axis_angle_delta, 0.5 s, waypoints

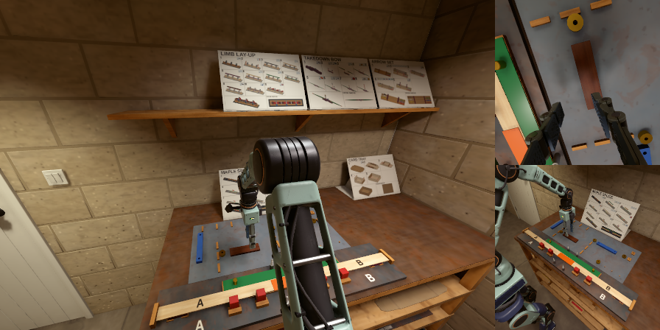R 535 -24 108, -1 -5 -100, 100 0 -1, 48. Base. Camera 10 114 691, 90 -21 -39, -23 -97 0

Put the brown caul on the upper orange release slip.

position: 3.0 1.9 -1.6; rotation: 0.98 -0.18 -0.09 2.5
base: 0.0 0.0 0.0
